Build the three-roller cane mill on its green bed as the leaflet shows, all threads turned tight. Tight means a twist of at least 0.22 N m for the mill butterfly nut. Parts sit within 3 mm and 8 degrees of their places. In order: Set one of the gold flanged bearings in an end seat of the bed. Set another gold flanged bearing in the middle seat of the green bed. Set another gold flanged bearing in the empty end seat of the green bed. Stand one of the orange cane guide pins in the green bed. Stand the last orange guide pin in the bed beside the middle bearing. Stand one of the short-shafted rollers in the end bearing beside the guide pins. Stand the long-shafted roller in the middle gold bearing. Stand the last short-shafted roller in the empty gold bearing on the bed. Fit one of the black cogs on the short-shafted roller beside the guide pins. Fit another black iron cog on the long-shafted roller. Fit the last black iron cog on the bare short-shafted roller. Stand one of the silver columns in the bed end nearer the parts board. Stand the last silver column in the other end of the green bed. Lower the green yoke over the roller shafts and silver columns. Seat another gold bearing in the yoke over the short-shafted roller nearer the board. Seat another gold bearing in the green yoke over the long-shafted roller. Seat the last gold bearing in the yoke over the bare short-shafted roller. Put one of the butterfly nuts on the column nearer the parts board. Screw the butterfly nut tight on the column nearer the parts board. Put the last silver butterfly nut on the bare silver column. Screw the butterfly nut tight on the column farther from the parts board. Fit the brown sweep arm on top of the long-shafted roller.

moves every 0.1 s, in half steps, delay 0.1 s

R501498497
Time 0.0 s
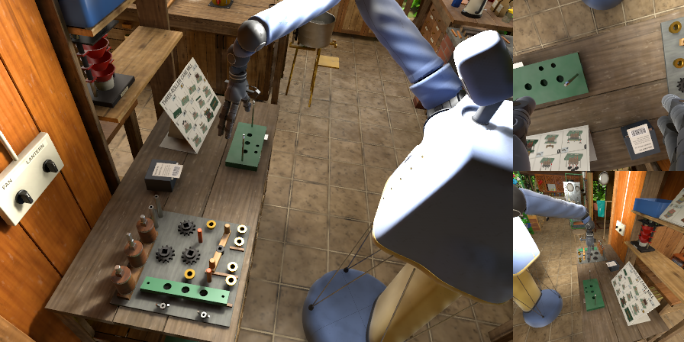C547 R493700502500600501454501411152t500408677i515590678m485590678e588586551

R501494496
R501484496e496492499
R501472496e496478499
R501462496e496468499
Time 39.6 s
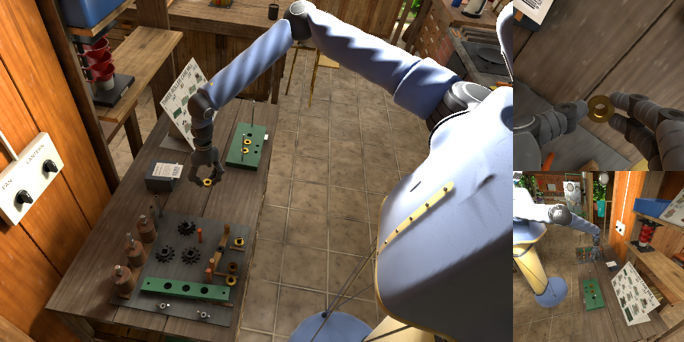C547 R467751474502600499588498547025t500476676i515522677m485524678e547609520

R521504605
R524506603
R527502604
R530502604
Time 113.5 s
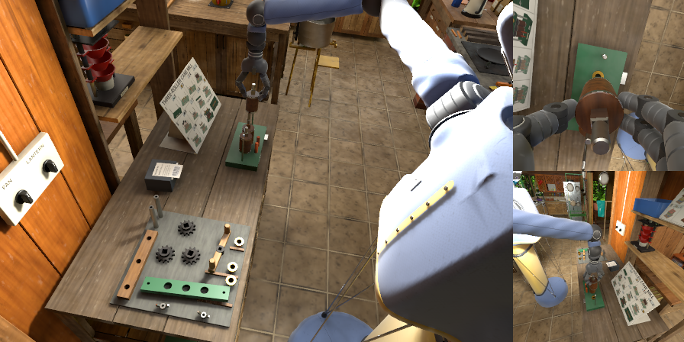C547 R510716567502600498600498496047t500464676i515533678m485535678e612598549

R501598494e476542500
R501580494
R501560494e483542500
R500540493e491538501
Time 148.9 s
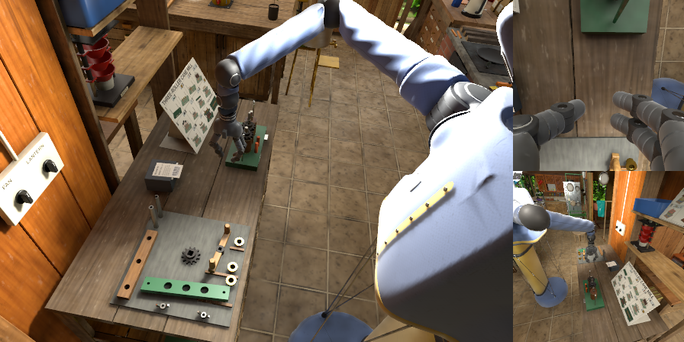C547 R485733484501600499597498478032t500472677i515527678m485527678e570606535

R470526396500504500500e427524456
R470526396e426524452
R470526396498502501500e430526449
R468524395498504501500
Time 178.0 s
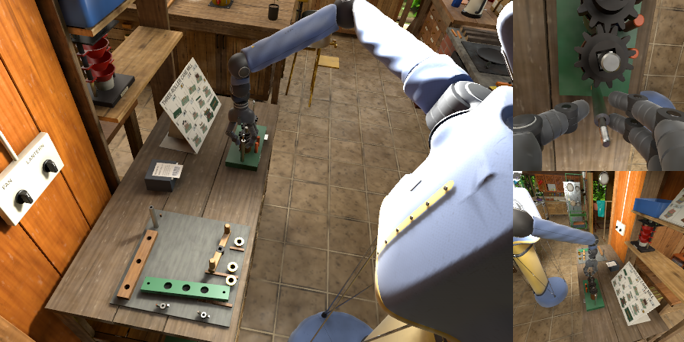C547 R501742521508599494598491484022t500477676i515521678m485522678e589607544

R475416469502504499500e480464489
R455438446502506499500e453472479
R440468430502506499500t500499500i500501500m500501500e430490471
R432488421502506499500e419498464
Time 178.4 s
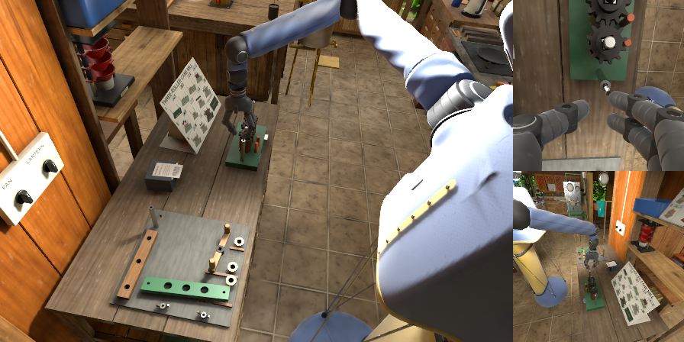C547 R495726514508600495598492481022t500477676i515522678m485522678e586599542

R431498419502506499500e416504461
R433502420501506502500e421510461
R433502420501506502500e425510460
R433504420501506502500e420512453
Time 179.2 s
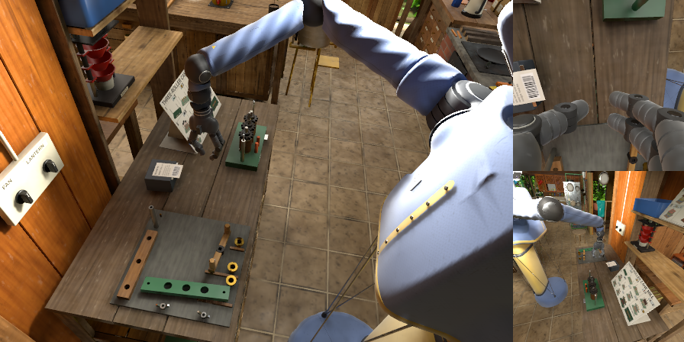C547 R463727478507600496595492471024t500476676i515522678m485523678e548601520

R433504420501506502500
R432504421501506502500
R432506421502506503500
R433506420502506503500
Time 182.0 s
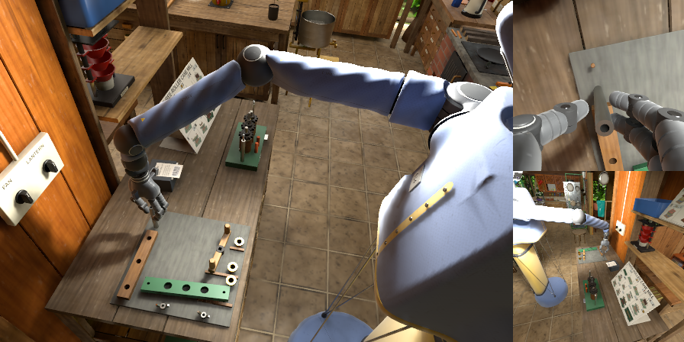C547 R419755430505600498591495459024t500476676i515522678m485523678e509625470

Rt500505500i500495500m500495500
Rt500506500i500495500m500495500
Rt500506500i500495500m500495500
Rt500505500i500495500m500495500
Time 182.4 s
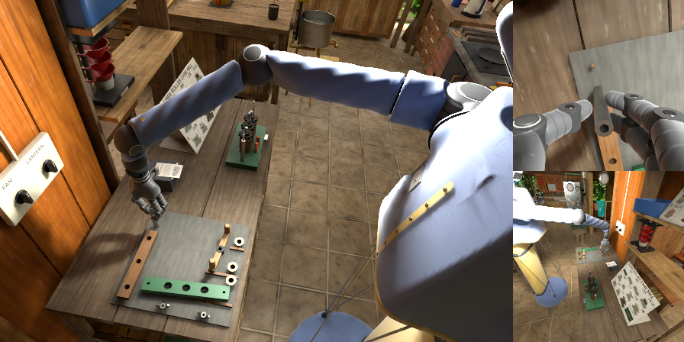C547 R419755430505600498591495459013t500482677i515517678m485517678e509625470

Rt500506500i500494500m500495500
Rt500502499i500499499m500499499
Rt500506497i500496498m500496498
Rt500510495i500493496m500492496
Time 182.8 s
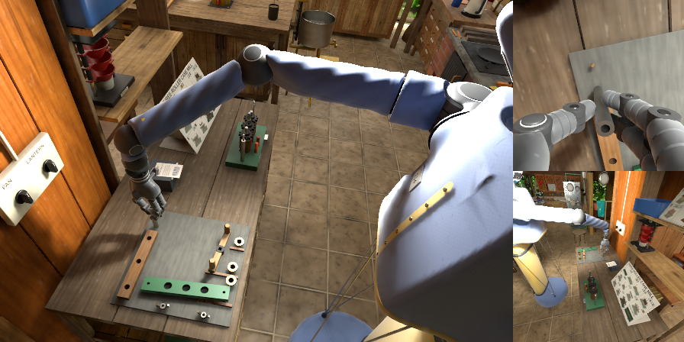C547 R419755430505600498591495459005t500486677i515513678m485514678e509625470

Rt500513494i500490496m500490496
Ri500492497
Rm500489496
Ri500496499
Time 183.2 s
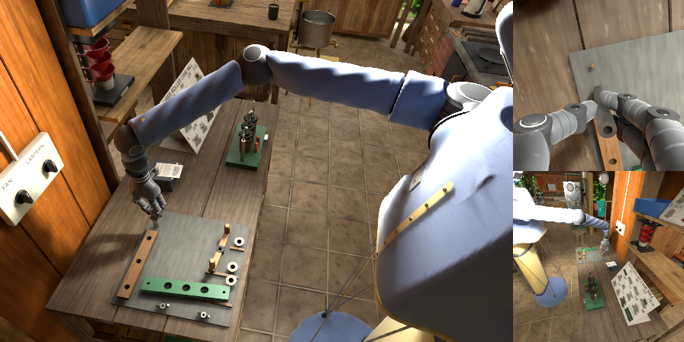C547 R419756430505600498591495459001t500488676i515509676m485514678e509625470

hold
R500494497t500509496i500497499m500490496
R500480497t500507497i500499499m500491497
R503462498
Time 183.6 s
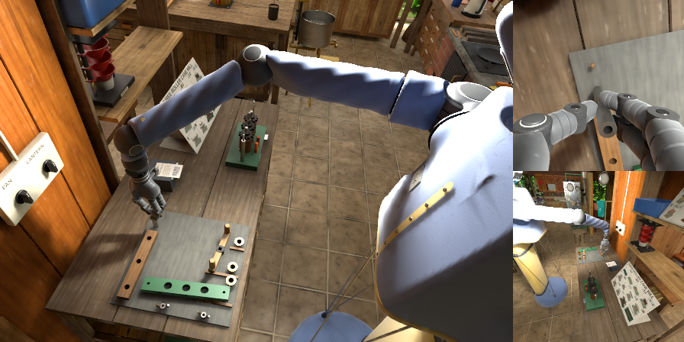C547 R419755430505600498591495459001t500488676i515509677m485514678e509625470

R504436499e501464504
R506416505i500498499
R521418529t500509496i500496499m500489496
R540434560499500498500t500510496m500488495
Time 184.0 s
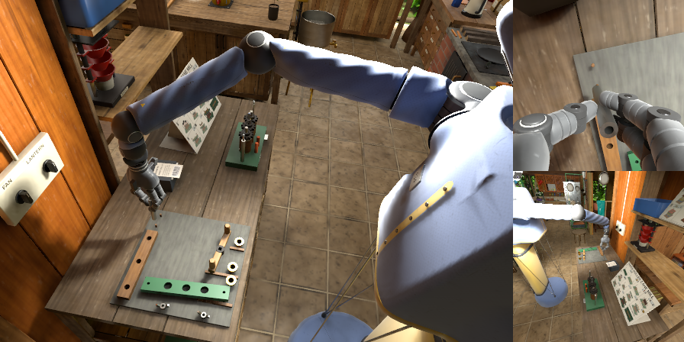C547 R420741431504600498591496459002t500488676i515510677m485514678e510617473

R551452582i500495498
R554464589t500511495m500488495e546474572
R556472590e551476572
R556472590e550484567
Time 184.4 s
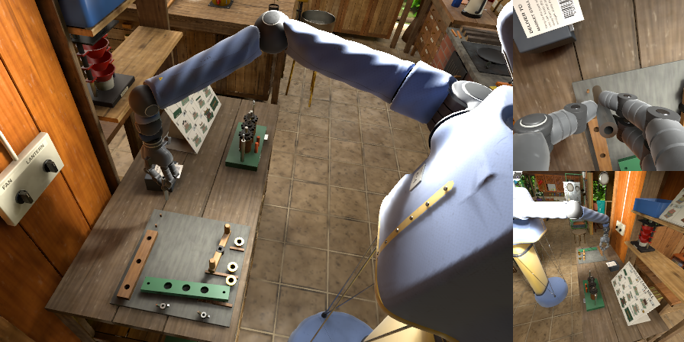C547 R432731452504600498591495459001t500488676i515509677m485514678e523607495

R557474587e555486567
R555472588499500498500e553486561
R556476590e556486558
R555474591
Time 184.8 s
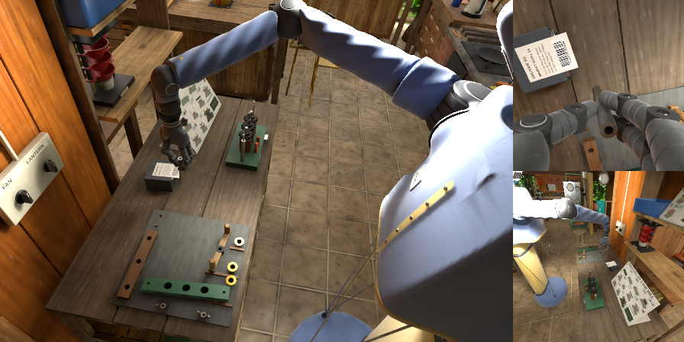C547 R443727469505600497591495459001t500488676i515509677m485514678e533604507

R558476589
R555474588
R555474588499500498500
R556474590i500497499m500487494e556488541
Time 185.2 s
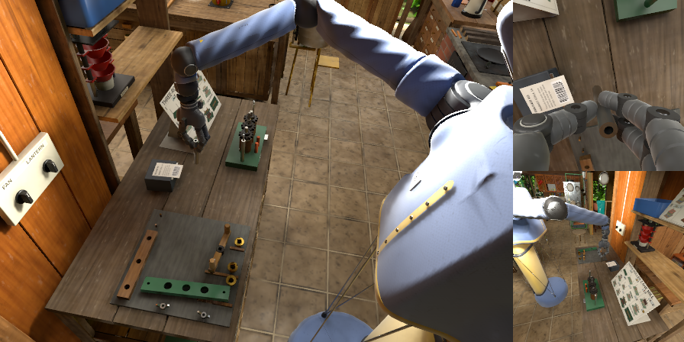C547 R457722492505600496591494459001t500488676i515509677m485514678e552600523

R556476590e557488538
R555474588e558490537
R555474588e560494536
R555474588e556492531
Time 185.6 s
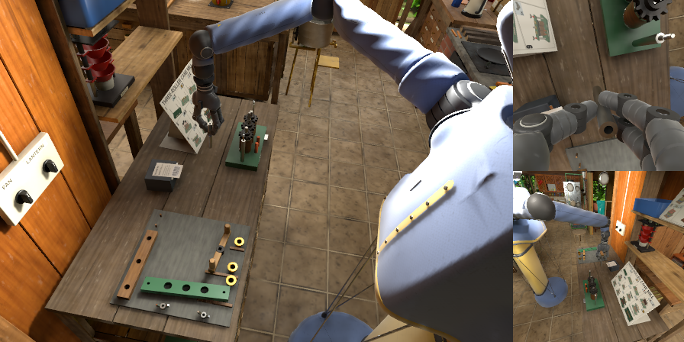C547 R467718510505600496591494459001t500488676i515509677m485513678e563597530

R556474590
R556474590
R555474588499500498500
R555474588
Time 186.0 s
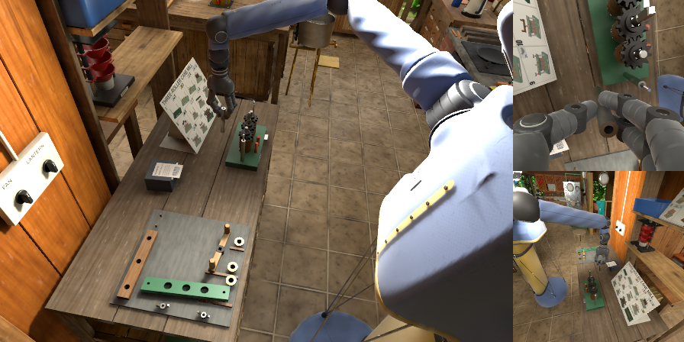C547 R481713533505600495591493459001t500488676i515509677m485513678e581595539

R555474588e544496518
R555474588e542490514
R557474587
R556472590
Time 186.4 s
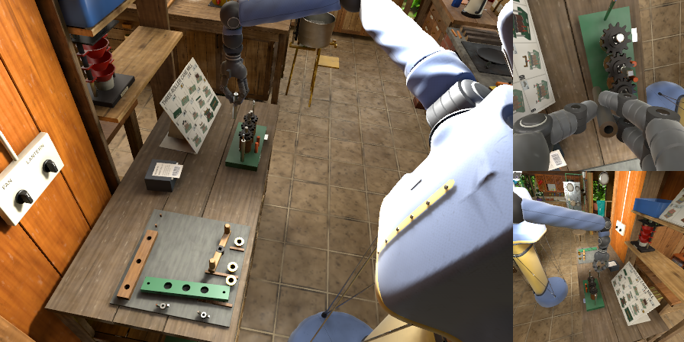C547 R491709551506600495591493459001t500488676i515509677m485513678e590593542

R555474588
R555474588
R554476587e516500506
R552482581e512498504
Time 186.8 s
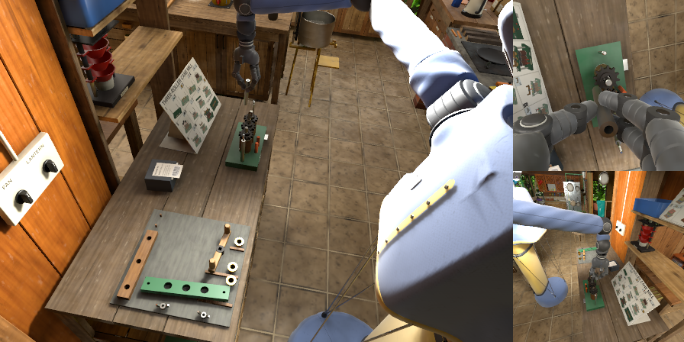C547 R505703573506600494591492459001t500488676i515509677m485513678e602593546

R542492563
R531506544502502499500
R515516521
R505518504
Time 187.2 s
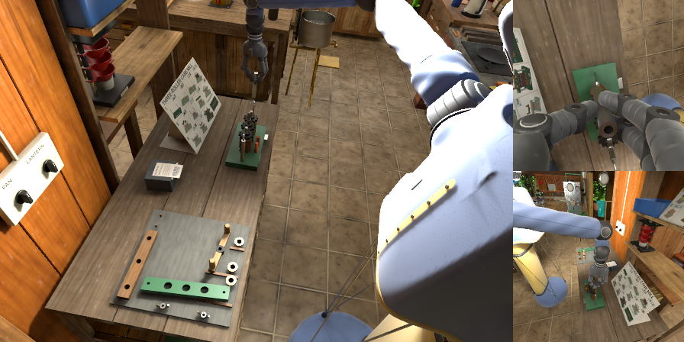C547 R511704584506600494591492458001t500488676i515509677m485513678e605593547

R502510496
hold
hold
hold
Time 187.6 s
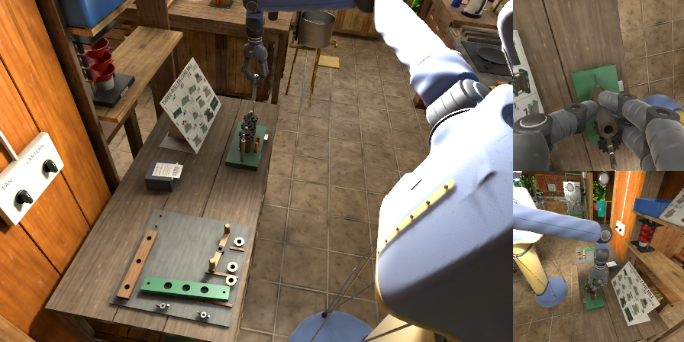C547 R511707584506600495591492458001t500488676i515509677m485513678e605595547

hold
R503498493
R504502492
R504504492
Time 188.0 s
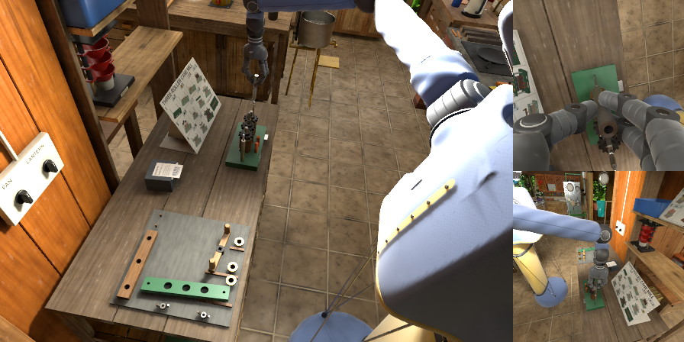C547 R512707584506600495591492458001t500488676i515509677m485513678e605595547

R504504492
R504504495
R502506496
R499504496
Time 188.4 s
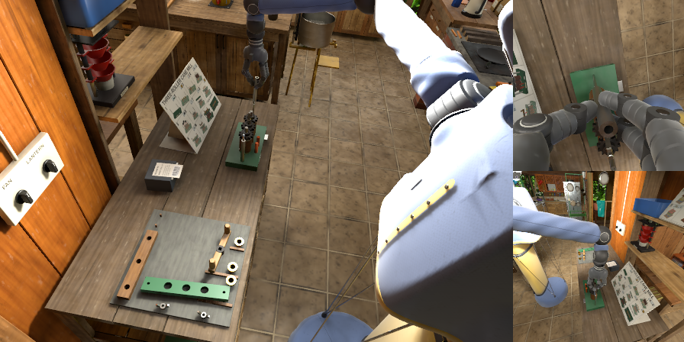C547 R512710583506600495591492458001t500488676i515509677m485513678e605596547

R499502496500500497500
R499502496
R499502496500500497500t500510496i500498500m500486494
R500502497
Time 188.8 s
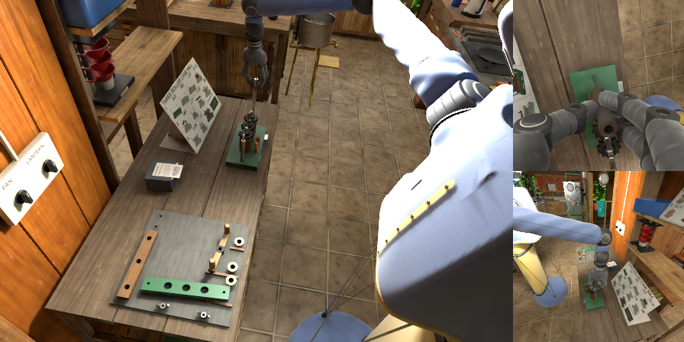C547 R512711583508600495590490458001t500488676i515509677m485513678e603596547

R499502496502500499500
hold
R502496496502500499500
hold
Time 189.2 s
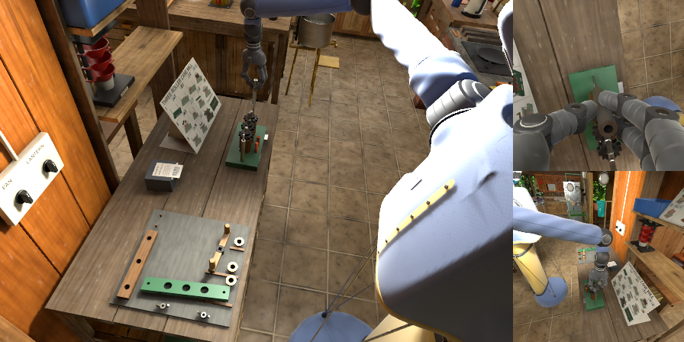C547 R511712583509600495590490458001t500488676i515509677m485513678e602597547

hold
R502516496
R502538496
R505558497
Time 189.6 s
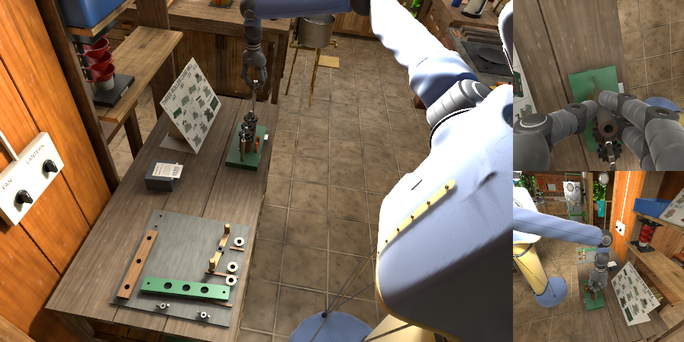C547 R511715583509599496590490458001t500488676i515509678m485513678e601597547

R503566498e473532497
R503572498
R505572497
R505570497
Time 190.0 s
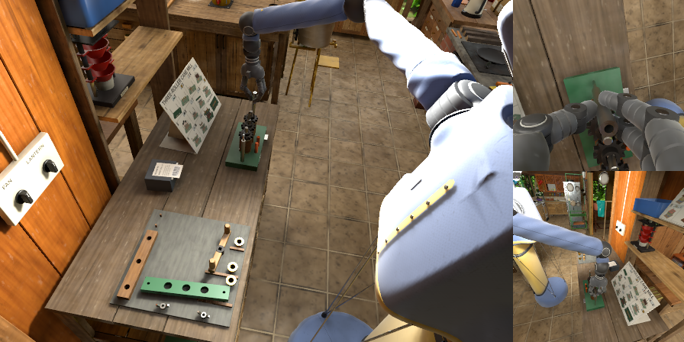C547 R511731583510599496590489458001t500488676i515509678m485513678e598603546

R506566498
R506556498
R506542498e485544496
R506526498e488540496
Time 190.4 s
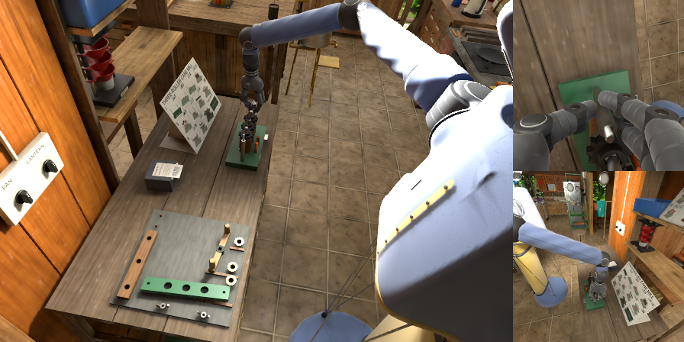C547 R511745583510599496590489459001t500488676i515509677m485513678e595611546

R506518498t500508496m500490495
Rt500503499i500499500m500496499
R506500498500500500500t500499500i500501500m500501500
R504494499t500498500i500503500m500503500
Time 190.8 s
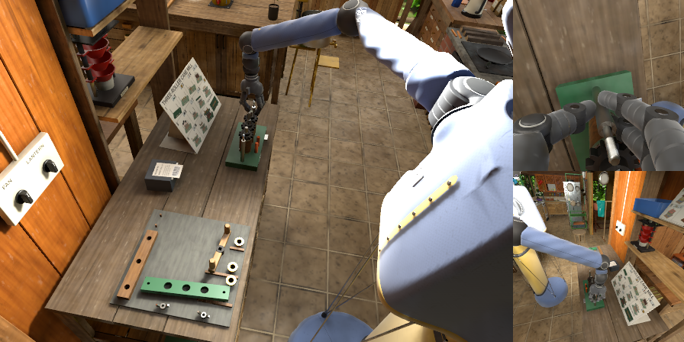C547 R511749583509599496590490459002t500486677i515509677m485513678e595615546

Rt500497500i500505500m500504500
Rt500497500i500506501m500504500
Rt500493500i500511501m500508500
Rm500508500
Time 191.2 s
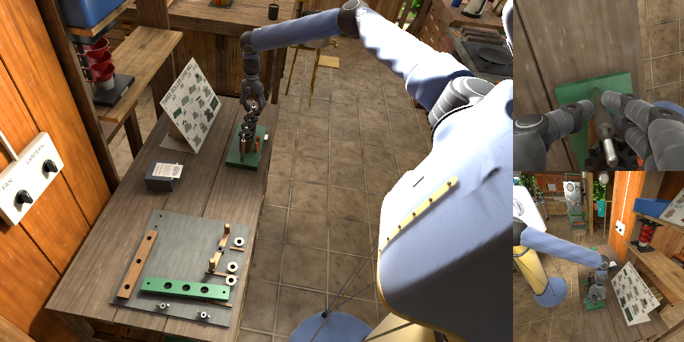C547 R512749583509599495590489459014t500481677i515516678m485519678e595615546

Ri500506500m500504500
Rm500499500
R502492496
R502480496
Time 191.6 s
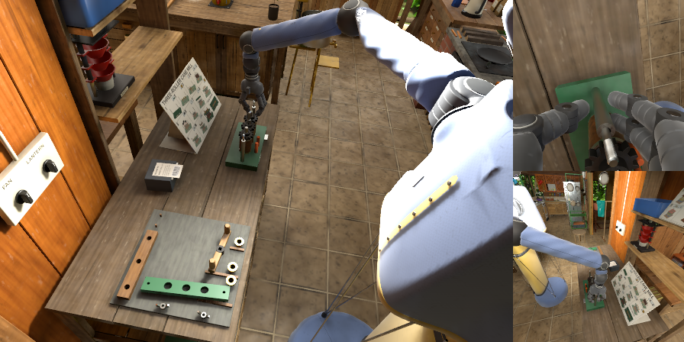C547 R512749583510599495590489459022t500477677i515521678m485523678e595615546

R502462496
R500436493500506500500
R498414484503512500500
R493402466503514500500
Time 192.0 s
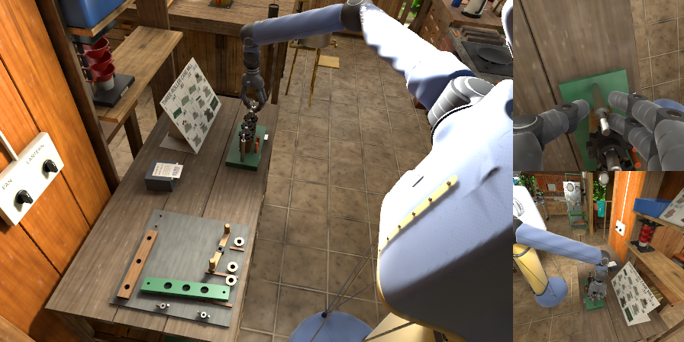C547 R512739583509600496589490456022t500477677i515521678m485521678e598612547

R490404448500516500500e509462499
R484420426499518498500e499468496
R480438409500516497500
R476456397500516497500
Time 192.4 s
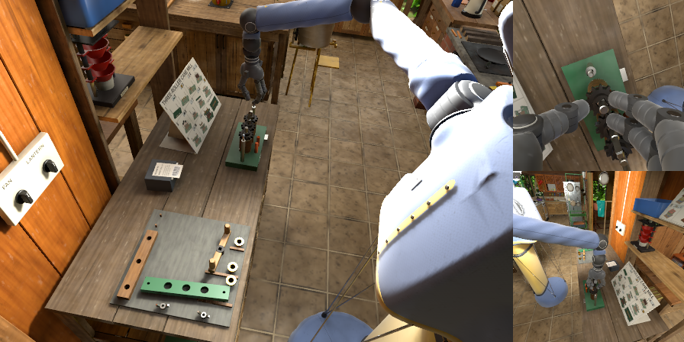C547 R508720568508600497582492444022t500477677i515521678m485521678e604603548

R474476391500516500500t500496500i500504500m500504500e478486493
R475492388500516500500t500487500i500513500m500513500e473492492
R475500388500518500500t500481500i500519500m500519500e467500491
R476510387499518498500e464508491
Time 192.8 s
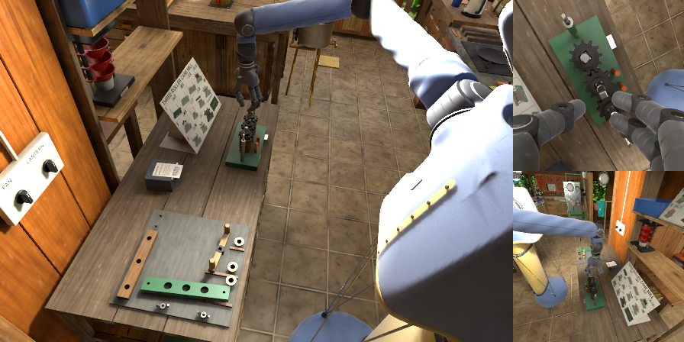C547 R502718545507600497574493434045t500465677i515533678m485533678e601600547

R476514387498516501500m500509500e464512491
R476518390498516501500e457514488
R477520391500516500500e455516488
R476522390500516500500e451518486
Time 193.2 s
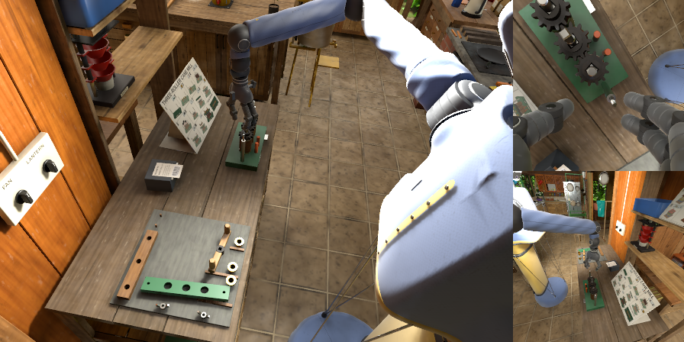C547 R497722521507600497566494425061t500457677i515541678m485541678e592602544

R477520391500516500500e448514483
R476520390498516501500e447516481
R477520391498518501500e446518479
R477520391501518502500e441518476
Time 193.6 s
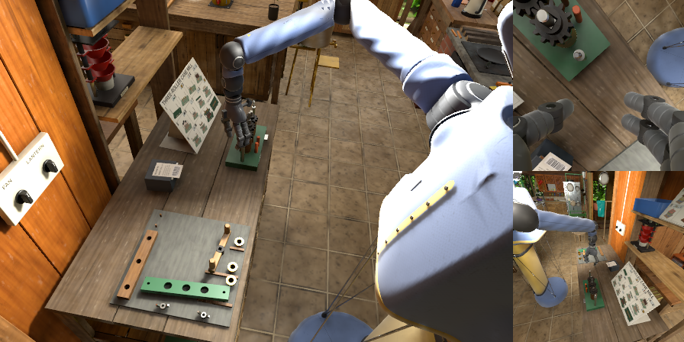C547 R492726501506600497557494418061t500457677i515541678m485541678e583604541

R477522391501516502500e440522474
R477520391498516501500e440522471
R475522392498516501500e438522468
R475520392500516500500
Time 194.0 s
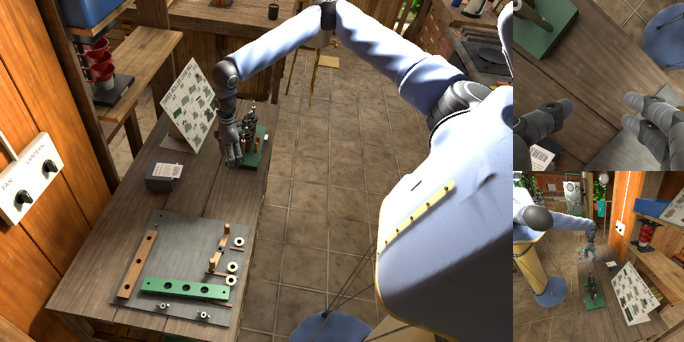C547 R486732478505600497546495411061t500457677i515541678m485541678e569607535

R477520391500516500500
R477520391501516502500
R477522391501516502500e431524451
R477520391500516503500e434522449
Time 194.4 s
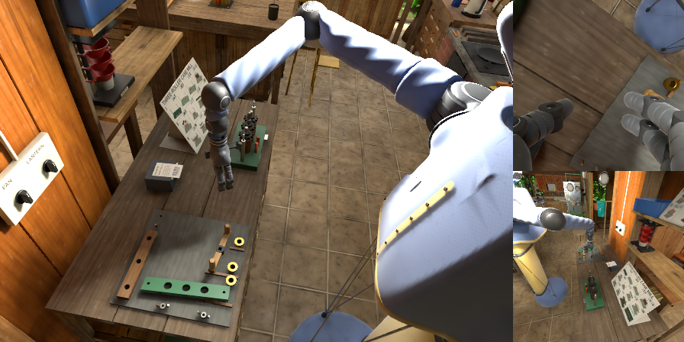C547 R480737454504600498534497406061t500457677i515541678m485541678e554612525

R475520392500516503500e436524447
R478522393500516500500
R477520391500518500500
R477522391501518502500
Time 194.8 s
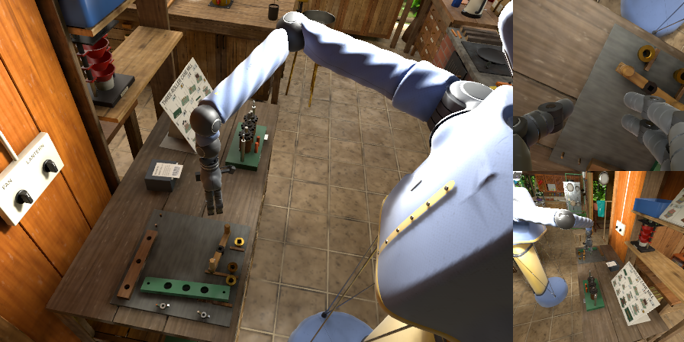C547 R475742431503600498522497403061t500457677i515541678m485541678e538617512

R476520394501516502500e441530431
R478522393501516502500e444530427
R475520392500516503500e444528424
R477522391500516503500
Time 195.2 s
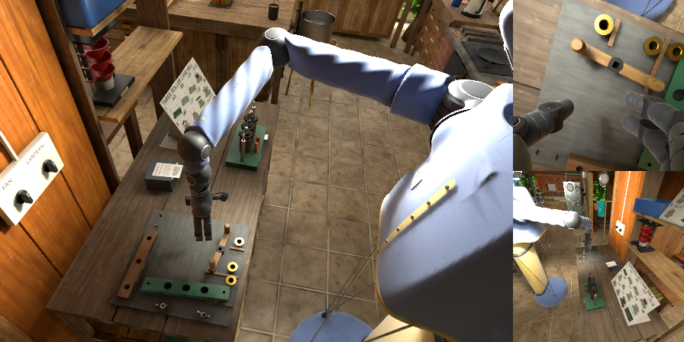C547 R468748405502600498508498400062t500457677i515541678m485541678e521625492

R477520391501516502500
R475518392501516502500
R477522391500516503500e459530414
R478524396500516503500e463530413
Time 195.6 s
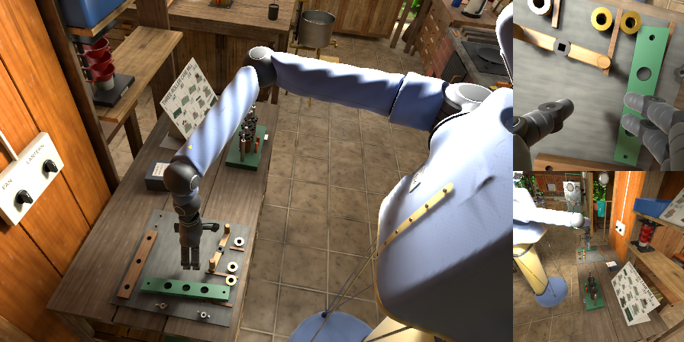C547 R463753385501600499497499400062t500457677i515541678m485541678e512630477

R478524403500516503500e468530417
R485530423501512502500
R489530446501508502500
R495530472498506501500
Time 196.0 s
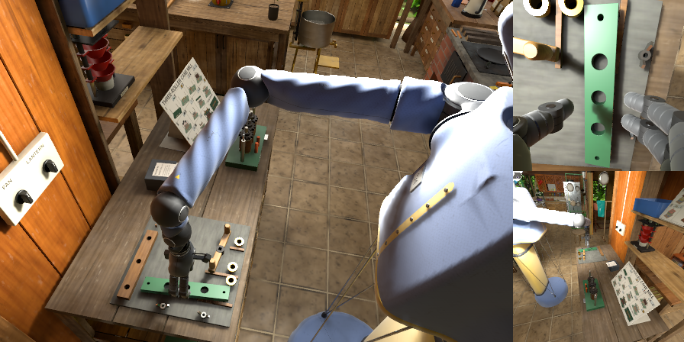C547 R458760365501600499486499401062t500457677i515541678m485541678e504638456

R501526492498502501500
R503512500
R502502499
hold
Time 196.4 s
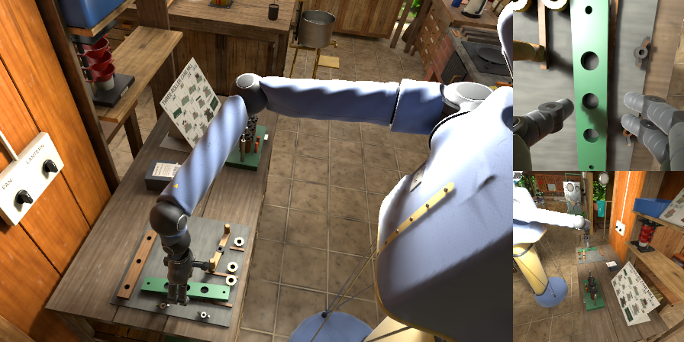C547 R458764364500600498485499401062t500457677i515541678m485541678e505640455

R502498496
hold
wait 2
R502500499
hold
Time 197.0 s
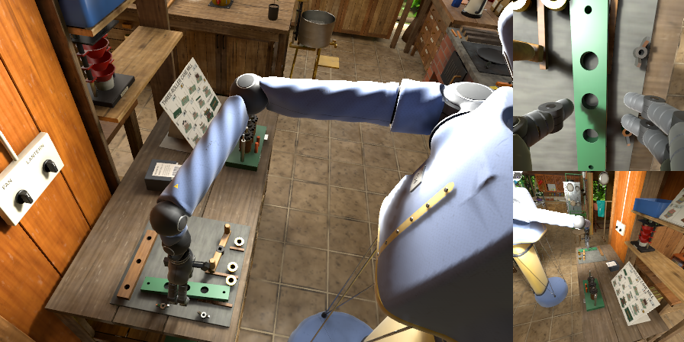C547 R458764364500600498485498401062t500457677i515541678m485541678e505641455

hold
hold
R500510507500492500500
R499524513500486500500
